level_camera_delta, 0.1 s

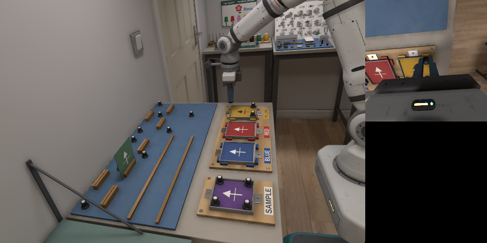R 142 443 953, -1 100 1, 26 -1 97, 13. Base. Camera 506, -7 48 87, 99 13 0

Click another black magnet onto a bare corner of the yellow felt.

R514507494500500499487 B500500500
